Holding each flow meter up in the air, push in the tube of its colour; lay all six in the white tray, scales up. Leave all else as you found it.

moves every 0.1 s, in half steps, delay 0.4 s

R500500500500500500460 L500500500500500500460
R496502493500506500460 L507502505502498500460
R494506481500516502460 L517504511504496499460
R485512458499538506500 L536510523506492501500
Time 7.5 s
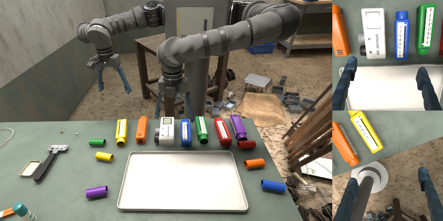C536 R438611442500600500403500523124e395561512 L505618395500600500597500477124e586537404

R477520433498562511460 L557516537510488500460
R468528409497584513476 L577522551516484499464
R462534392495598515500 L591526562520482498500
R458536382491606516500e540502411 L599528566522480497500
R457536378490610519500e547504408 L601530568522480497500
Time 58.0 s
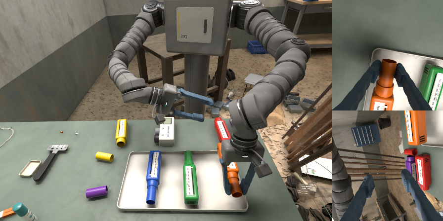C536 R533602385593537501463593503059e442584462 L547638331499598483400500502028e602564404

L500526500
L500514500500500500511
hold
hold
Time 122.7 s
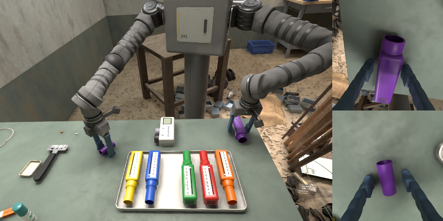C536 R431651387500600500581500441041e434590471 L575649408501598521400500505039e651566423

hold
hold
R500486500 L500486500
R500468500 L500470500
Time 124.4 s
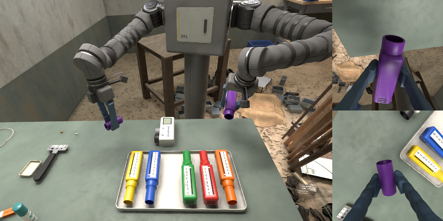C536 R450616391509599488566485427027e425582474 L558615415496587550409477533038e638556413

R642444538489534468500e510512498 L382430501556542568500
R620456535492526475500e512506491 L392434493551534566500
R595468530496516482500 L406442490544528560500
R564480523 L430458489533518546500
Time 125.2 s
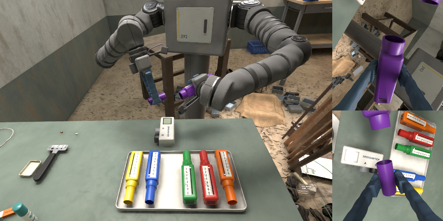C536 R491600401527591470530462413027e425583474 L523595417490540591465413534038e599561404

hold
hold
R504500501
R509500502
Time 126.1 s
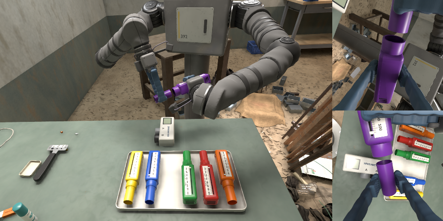C536 R494599402528591470529462412027e425583474 L520593417490534594472409530038e595561404

R509498502
hold
hold
hold
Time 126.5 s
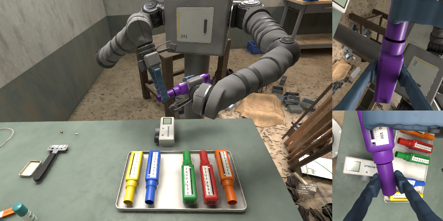C536 R497599403527591469530461413027e426582473 L520593417490534594472409530038e595561404

hold
R507498505
R514498507
R521496510
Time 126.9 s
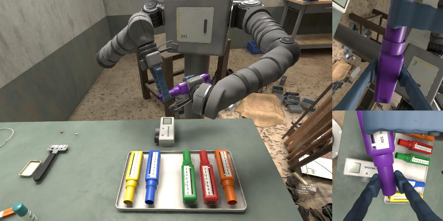C536 R497599403527591469530461413027e427582472 L520593417490534593472409530038e595561404

R525496511
R529496512
R527496510
R527496510 L498500498
R527496510
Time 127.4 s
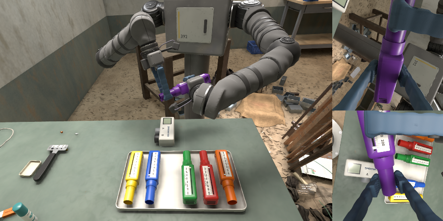C536 R499599404527591469530461413027e427581472 L521593417490534594472409530038e595561404

hold
hold
hold
hold
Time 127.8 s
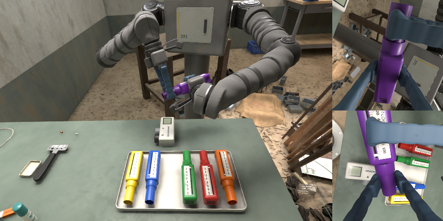C536 R501598405526591469530461413027e428580471 L521593417490534594472409530038e595561404

R509498504
R500500502e503510503
R494500499
R491502496
hold
R493502497
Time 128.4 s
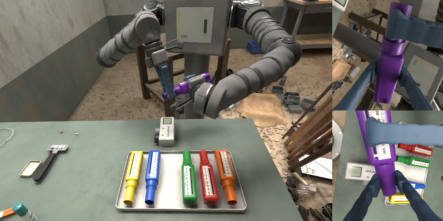C536 R502598405526591469530462413027e428580471 L521593417490534594472409530038e595561404

hold
hold
R496500499
hold
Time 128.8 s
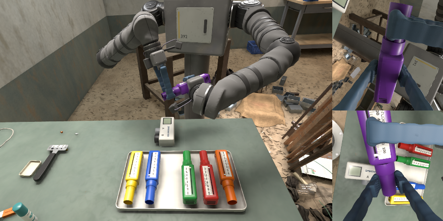C536 R501599405527591469530461413027e428582471 L520593416490534593472409530038e595561404

L500500500
hold
hold
hold
L500500500
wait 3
L500500500500500500520
hold
hold
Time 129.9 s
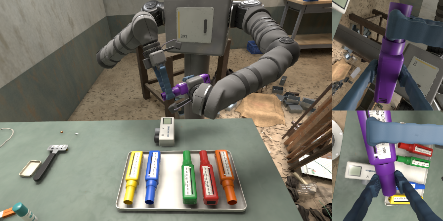C536 R500599405527591469530461413027e428582471 L520593416490534593472409530038e594561404

hold
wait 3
L507496494
L515492486
L535482474
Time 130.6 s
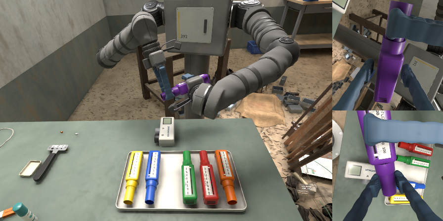C536 R500599405527591469530461413027e428582471 L520593416490534593472409530058e594561404

L555472463
L583462465
R500500500502502498500 L606460481
R501504494505510497500 L626462507
R501510485509522496500 L642466530
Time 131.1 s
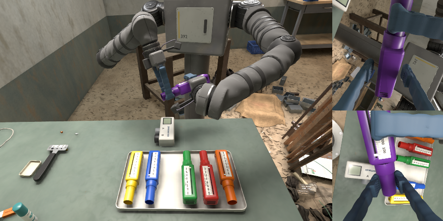C536 R500599405527591469530461413027e428582471 L524591413490534593472409530058e596558403

R500522471519542494500 L639472543
R499532459527562492500 L624476544
R497540447535582490500e531468463 L594484537
R497544439537594490500e540466456 L560488524
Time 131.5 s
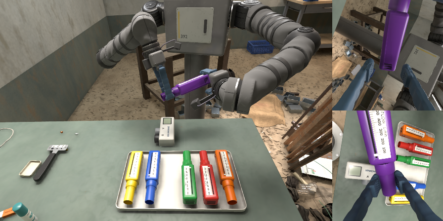C536 R500599404528591470527462412027e428582471 L539586411489534593472409530058e607554404

R496548435537602492500e547466455 L532494514
R496550435536604494500e553464453
R496550435534606497500e558464455
R496550435531606499500e563464453
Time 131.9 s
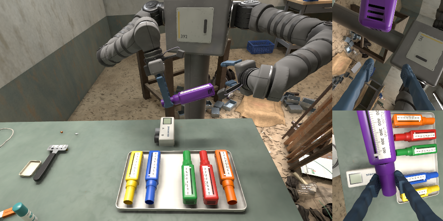C536 R500604398522594475495476403027e430578468 L558582417489534593472409530058e628552409

R496550435529608502500e572466455
R496550435526608505500
R496550437522608507500
R497554439520604508500
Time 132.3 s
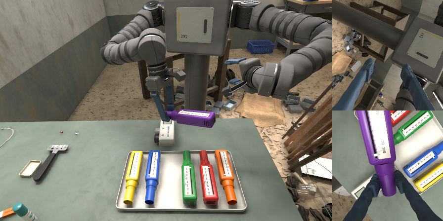C536 R499613387513598486437497423027e441571458 L560582419490534593472409530058e632552410

R497560447514590509500
R497572460510570508500
R498576474506546507500
R499572486
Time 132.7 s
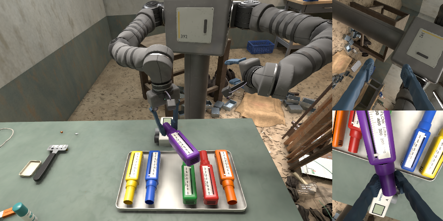C536 R498621377504600496405503470027e454566451 L560582419490534593472409530058e632552410

R501556494
R500536498
hold
hold
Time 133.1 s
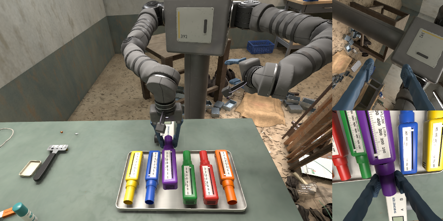C536 R498630372500600501400500501027e465566448 L560582419490534593472409530058e632552410

hold
hold
hold
hold
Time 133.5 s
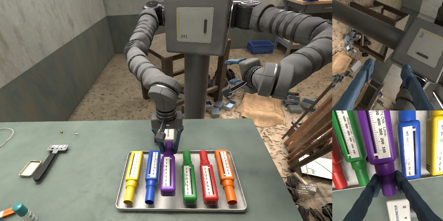C536 R498636371500600501400500503026e468569448 L560582419490534593472409530058e632552410

hold
hold
R502500500500500500490
R502496500498502500490
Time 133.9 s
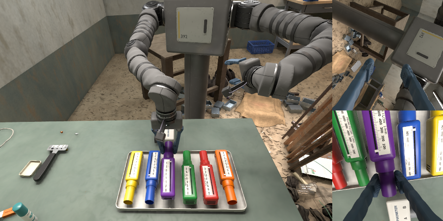C536 R498636371500600501400500503026e468569448 L560582419490534593472409530058e632552410

R500484500500500500490
R500466500496500501500
R500446498492500500500
R501438494480500500500
R499444488464500502500
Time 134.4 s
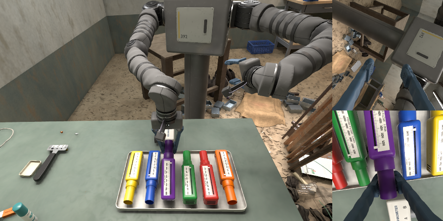C536 R498636371500600501400500503020e468569448 L560582419490534593472409530058e632552410

R501460485447498501500
R501478487433498501500
R502494489428498499500
R505514495433498501500
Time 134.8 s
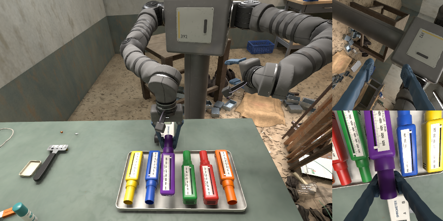C536 R498627370499600492400499503019e460567450 L560582419490534593472409530058e632552410

R505534497445496500500
R506558501463498500500
R502570500479498498500
R502568502
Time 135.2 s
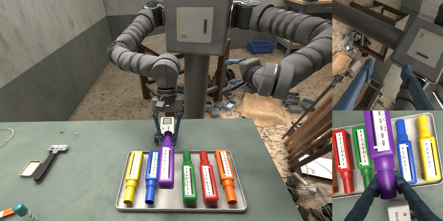C536 R498625368497592461400498503019e447571455 L560582419490534593472409530058e632552410

R500554500
hold
R500516500498500500500
hold
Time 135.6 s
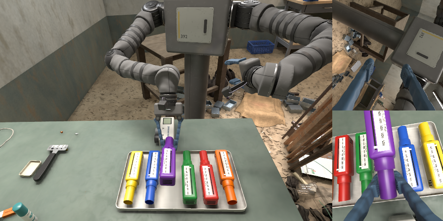C536 R499635368498582443400499502019e440584463 L560582419490534593472409530058e632552410

hold
hold
R500508500
R500520500
